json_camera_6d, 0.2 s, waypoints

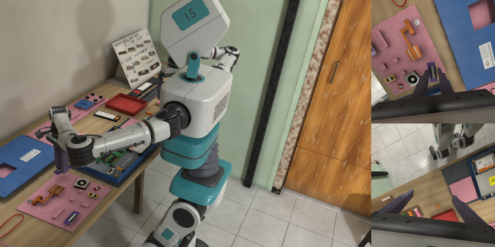R -78 -150 2027, -12 85 51, -84 19 -51, 128. L -511 183 1598, -12 85 52, -77 -41 49, 29. Base. Camera 1094, 12 -85 -51
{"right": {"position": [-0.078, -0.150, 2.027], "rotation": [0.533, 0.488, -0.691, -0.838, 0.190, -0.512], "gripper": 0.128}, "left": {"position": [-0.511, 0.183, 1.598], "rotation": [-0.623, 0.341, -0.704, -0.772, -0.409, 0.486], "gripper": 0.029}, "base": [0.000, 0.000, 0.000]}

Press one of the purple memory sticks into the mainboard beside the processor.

{"right": {"position": [-0.078, -0.150, 2.027], "rotation": [0.533, 0.488, -0.691, -0.838, 0.190, -0.512], "gripper": 0.128}, "left": {"position": [-0.494, 0.166, 1.608], "rotation": [-0.827, 0.201, -0.526, -0.550, -0.486, 0.679], "gripper": 0.018}, "base": [0.000, 0.000, 0.000]}
